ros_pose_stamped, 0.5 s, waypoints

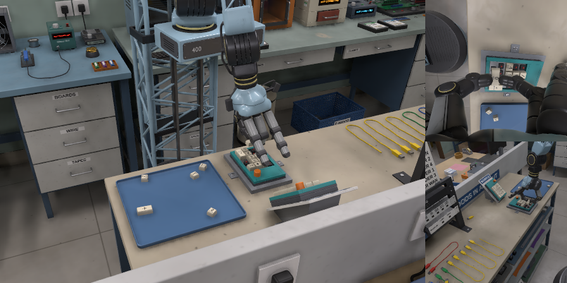R 558 -89 65, 10 13 -99, 99 -10 9, 10, tips 0 -19 158, 30 120 162, 0 15 160, -30 116 164. Camera 1317 -691 686, -71 44 -55, 52 86 1
pose: {position: {x: 0.5585, y: -0.0890, z: 0.0650}, orientation: {x: -0.738, y: -0.670, z: -0.081, w: 0.014}}
gripper: {position: 0.0103}
thumb: {thumb_x: 0.0000, thumb_y: -0.0189, thumb_z: 0.1578}
index: {index_x: 0.0303, index_y: 0.1196, index_z: 0.1616}
middle: {middle_x: 0.0000, middle_y: 0.0147, middle_z: 0.1602}
ring: {ring_x: -0.0303, ring_y: 0.1162, ring_z: 0.1643}

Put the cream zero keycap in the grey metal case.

pose: {position: {x: 0.5566, y: -0.0808, z: 0.0578}, orientation: {x: -0.753, y: -0.653, z: -0.081, w: 0.012}}
gripper: {position: 0.0076}
thumb: {thumb_x: 0.0000, thumb_y: -0.0180, thumb_z: 0.1572}
index: {index_x: 0.0303, index_y: 0.1195, index_z: 0.1618}
middle: {middle_x: 0.0000, middle_y: 0.0126, middle_z: 0.1592}
ring: {ring_x: -0.0303, ring_y: 0.1198, ring_z: 0.1612}
